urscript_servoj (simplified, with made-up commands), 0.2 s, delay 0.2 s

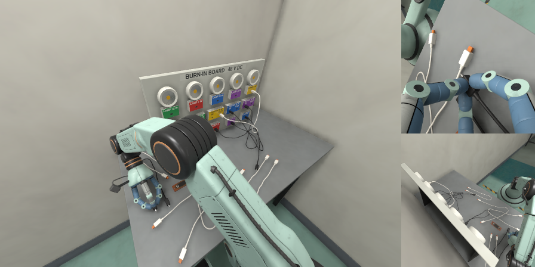R joints -22 35 77 9 104 16, 350 198 838, -75 -8 -65, 65 6 -76, 7, tips 0 -8 141, 12 3 143, -12 3 143. Torso joints 87. Base. Head -31 39. Camera 74 165 1344, 66 -41 -63, -52 -85 0
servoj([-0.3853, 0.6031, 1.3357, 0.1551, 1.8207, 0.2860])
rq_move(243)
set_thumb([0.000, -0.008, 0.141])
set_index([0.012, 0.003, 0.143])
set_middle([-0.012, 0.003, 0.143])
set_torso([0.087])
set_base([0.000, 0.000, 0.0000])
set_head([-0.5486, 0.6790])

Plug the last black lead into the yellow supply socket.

servoj([-0.3925, 0.5828, 1.2668, 0.1184, 1.9205, 0.2378])
rq_move(255)
set_thumb([0.000, -0.003, 0.139])
set_index([-0.004, -0.002, 0.135])
set_middle([0.004, -0.002, 0.135])
set_head([-0.5475, 0.6796])
